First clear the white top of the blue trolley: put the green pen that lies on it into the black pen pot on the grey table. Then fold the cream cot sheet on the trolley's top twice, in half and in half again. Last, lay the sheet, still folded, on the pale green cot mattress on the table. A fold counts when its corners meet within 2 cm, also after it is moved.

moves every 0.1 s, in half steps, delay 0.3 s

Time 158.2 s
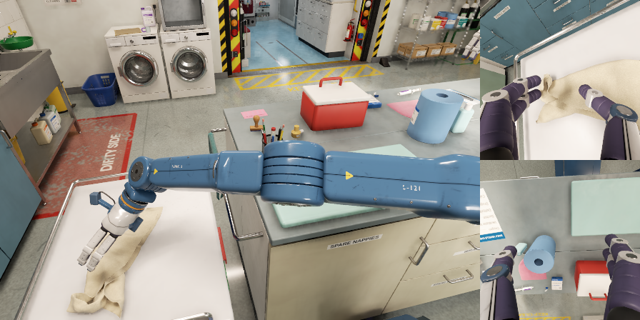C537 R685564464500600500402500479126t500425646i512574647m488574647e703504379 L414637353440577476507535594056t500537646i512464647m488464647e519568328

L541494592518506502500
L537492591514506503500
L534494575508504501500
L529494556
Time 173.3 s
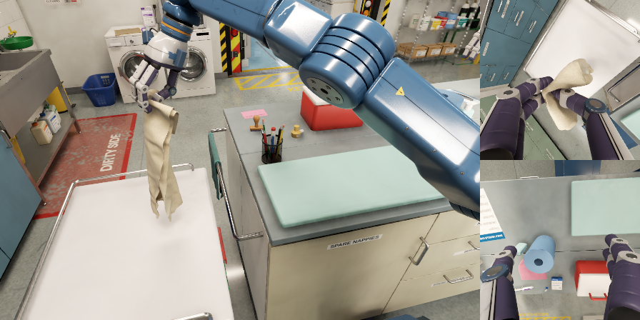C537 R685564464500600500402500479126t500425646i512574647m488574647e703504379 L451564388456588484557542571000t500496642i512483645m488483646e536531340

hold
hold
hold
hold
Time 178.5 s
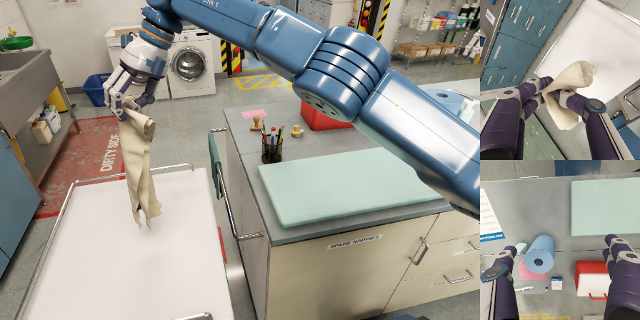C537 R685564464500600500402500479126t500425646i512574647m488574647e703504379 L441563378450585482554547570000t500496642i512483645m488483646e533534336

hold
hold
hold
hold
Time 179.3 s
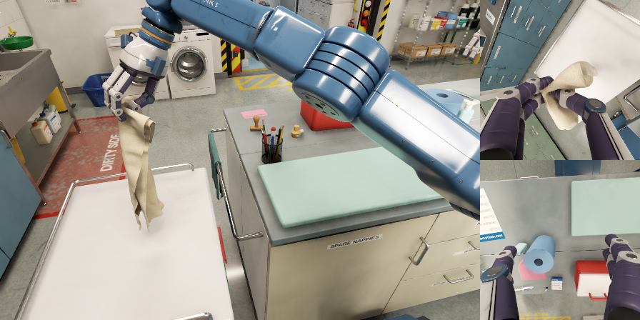C537 R685564464500600500402500479126t500425646i512574647m488574647e703504379 L441563378450585482554547570000t500496642i512483645m488483646e533534336

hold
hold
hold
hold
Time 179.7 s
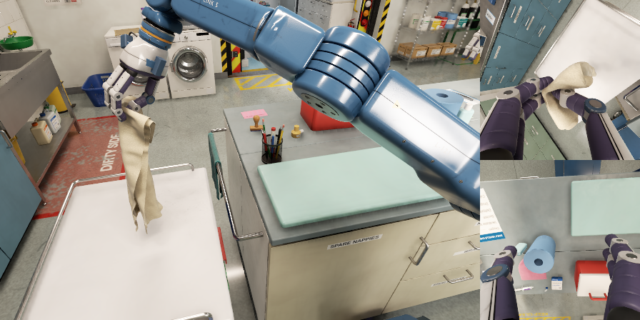C537 R685564464500600500402500479126t500425646i512574647m488574647e703504379 L441563378450585482554547570000t500496642i512483645m488483646e533534336

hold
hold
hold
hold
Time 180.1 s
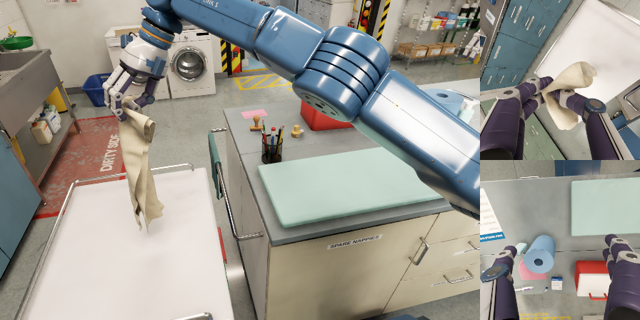C537 R685564464500600500402500479126t500425646i512574647m488574647e703504379 L441563378450585482554547570000t500496642i512483645m488483646e533534336

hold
L512502483496514494500
L517504476492532487500
L519504470487546481500
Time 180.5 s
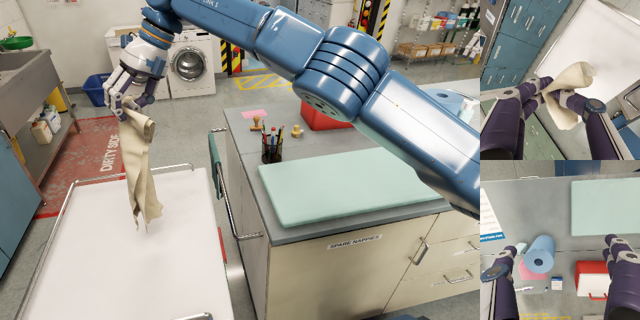C537 R685564464500600500402500479126t500425646i512574647m488574647e703504379 L441563378450585482554547570000t500496642i512483645m488483646e533534336

L522504467482554479500
L522504467475556479500
L523506470471558480500
L522506472468554483500
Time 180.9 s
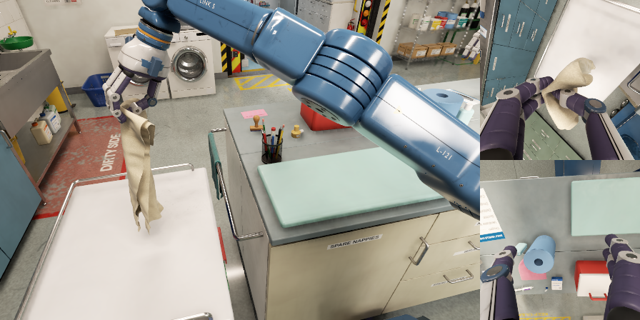C537 R685564464500600500402500479126t500425646i512574647m488574647e703504379 L442563376454588487571545554000t500496642i512483645m488483646e532534332

L524506472467554485500
L524506472468554483500
L524506468467556480500
L521506469469556479500
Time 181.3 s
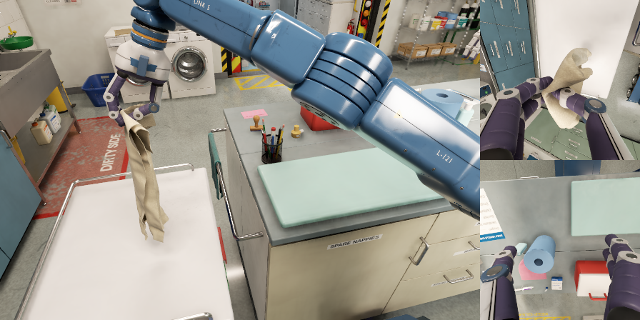C537 R685564464500600500402500479126t500425646i512574647m488574647e703504379 L445564372462592487591539510000t500496642i512483645m488483646e532535331

L522506472472554478500
L524506472472556478500m500517493
L524506472472556478500
L524506468472554476500
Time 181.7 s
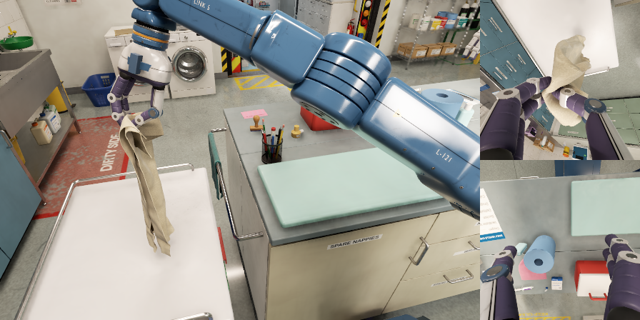C537 R685564464500600500402500479126t500425646i512574647m488574647e703504379 L448565367468592480590523464000t500496642i512483645m488484646e532535332

L524506468472554476500
L523506470475556473500
L522506472480554472500
L521504475485544476500
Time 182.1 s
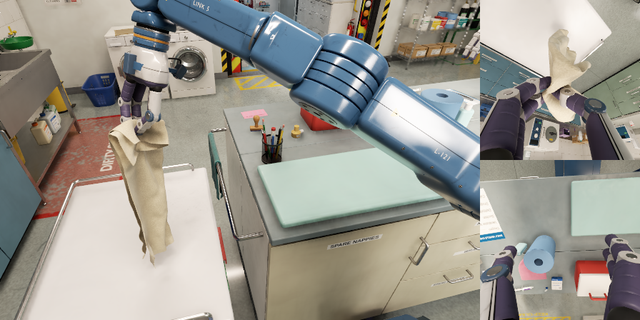C537 R685564464500600500402500479126t500425646i512574647m488574647e703504379 L451566363475592471566495425000t500496641i512483645m488484646e532535332

L520504477489532482500
L517502482493518489500
L513502486
hold
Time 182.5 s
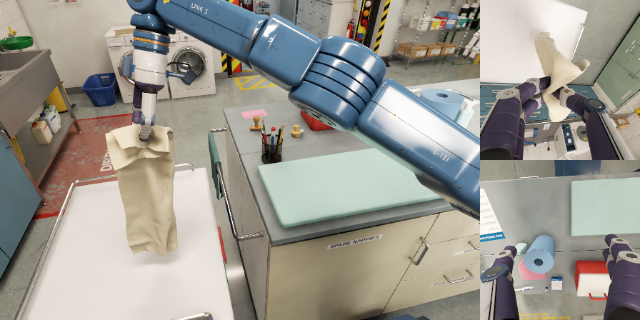C537 R685564464500600500402500479126t500425646i512574647m488574647e703504379 L454566360480592467535476410000t500496641i512483645m488484646e531536333

hold
hold
hold
L513502492
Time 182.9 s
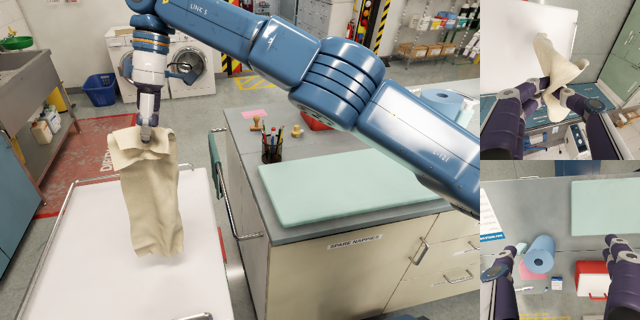C537 R685564464500600500402500479126t500425646i512574647m488574647e703504379 L454567359482592466526471408000t500496641i512483645m488484646e531536333

L515500492
L513500492
hold
hold
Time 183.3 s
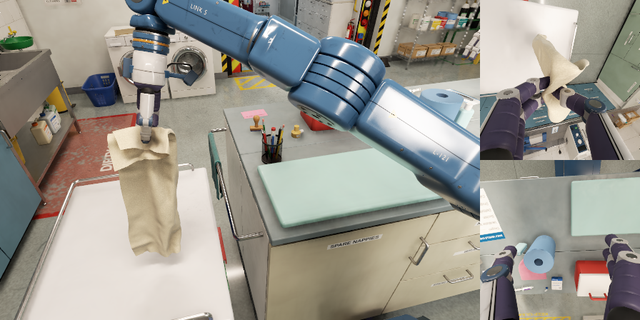C537 R685564464500600500402500479126t500425646i512574647m488574647e703504379 L455567359482592466527472408000t500496641i512483645m488484646e531536333

hold
hold
hold
hold
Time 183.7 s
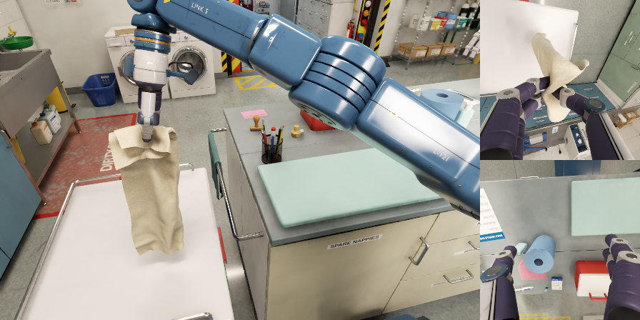C537 R685564464500600500402500479126t500425646i512574647m488574647e703504379 L455566360482592466527472408000t500496641i512483645m488484646e531536333

hold
hold
hold
hold
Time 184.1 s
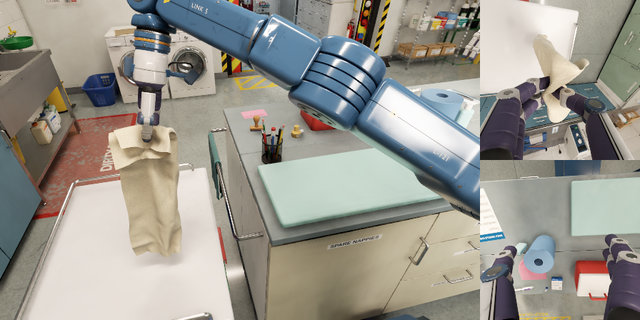C537 R685564464500600500402500479126t500425646i512574647m488574647e703504379 L455566360482592466527472408000t500496641i512483645m488484646e531536333

hold
hold
hold
hold
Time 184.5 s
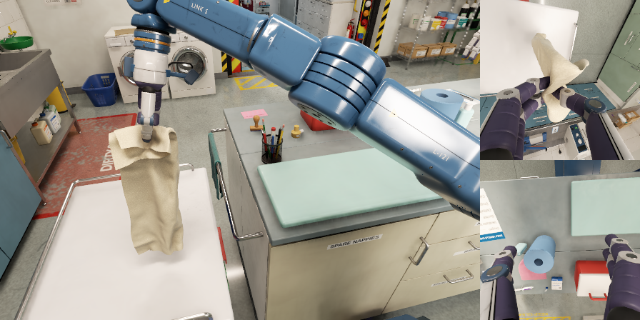C537 R685564464500600500402500479126t500425646i512574647m488574647e703504379 L455566360482592466527472408000t500496641i512483645m488484646e531536333

hold
L510528495510500495500
L508556503518500489500
L503564510525500487500
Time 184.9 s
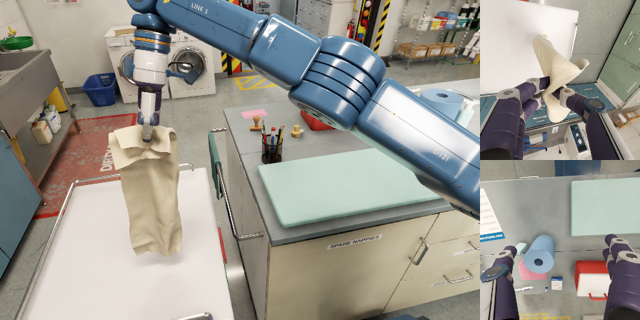C537 R685564464500600500402500479126t500425646i512574647m488574647e703504379 L455566360482592466527472408000t500496641i512483645m488484646e531536333

L499564521533502490500
L498554537534502494500
L498544548530502500500
L500540551524502504500
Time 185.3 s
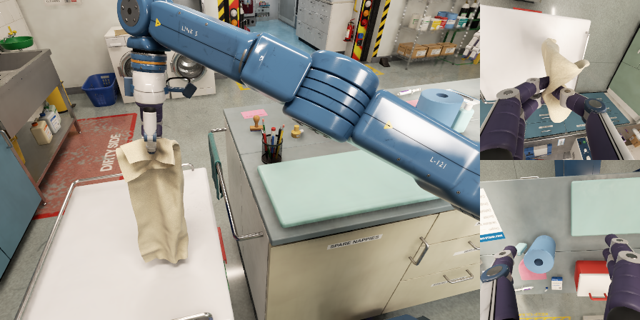C537 R685564464500600500402500479126t500425646i512574647m488574647e703504379 L454577364488597480524483404000t500496641i512483645m488484646e529539330

L500542551523500506500
L499546546523500506500
L498550542523502506500
L499552540521502505500
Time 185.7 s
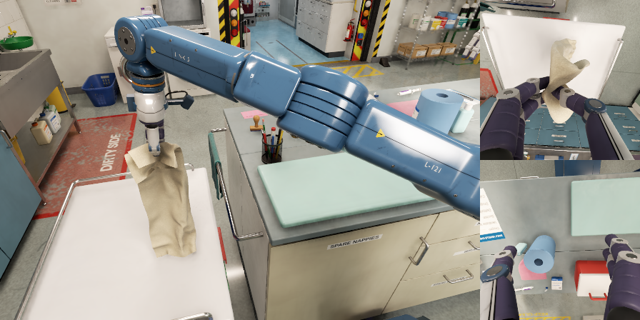C537 R685564464500600500402500479126t500425646i512574647m488574647e703504379 L451587377487599500523503403000t500496641i512483645m488484646e527543330

L498552542522502503500
L498552542523502506500
L499552540523502506500
L500552538520500505500
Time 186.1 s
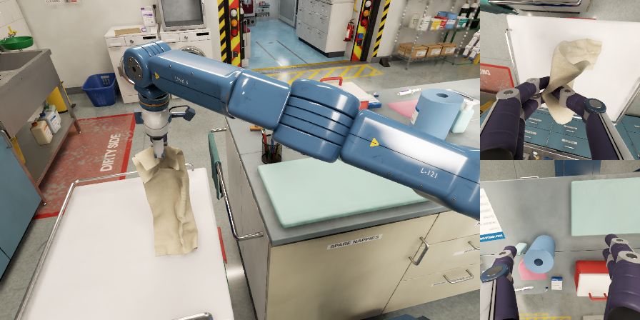C537 R685564464500600500402500479126t500425646i512574647m488574647e703504379 L448598389484597516522519404000t500496641i512483645m488484646e525547329

L500554536518500504500
L500554538517502506500
L499552540515502505500
L501552540513500506500
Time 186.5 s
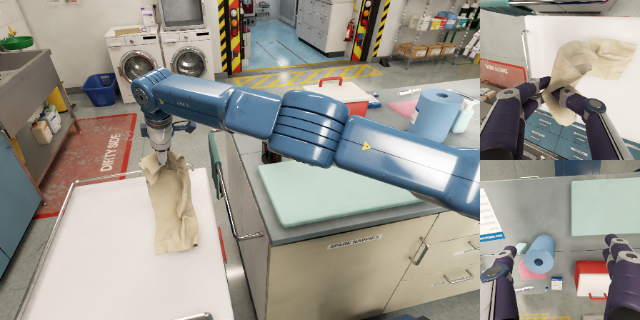C537 R685564464500600500402500479126t500425646i512574647m488574647e703504379 L445610400481593530520534408000t500496641i512483645m488484646e524551331

L501554540511500510500
L502552539511498512500
L502554539509498516500
L502552539511498518500
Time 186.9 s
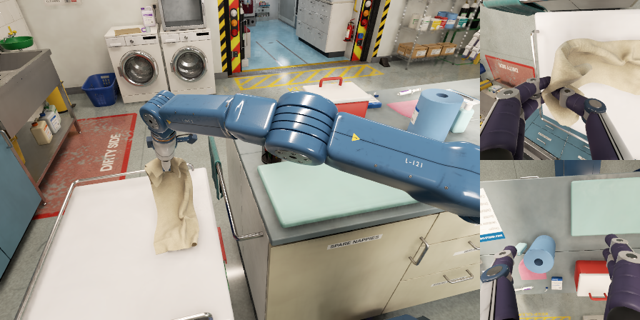C537 R685564464500600500402500479126t500425646i512574647m488574647e703504379 L442622412478589539518544412000t500496641i512483645m488484646e523556339

L502552539511498518500
L502554539508496520500
L502552539507496522500
L501548534506494521500
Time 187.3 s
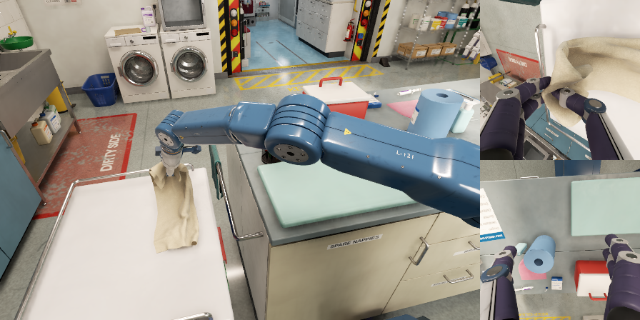C537 R685564464500600500402500479126t500425646i512574647m488574647e703504379 L439634423467583545514552415000t500496641i512483645m488484646e524561348

L503540528502494520500
L508520513500498513500
hold
L511492487
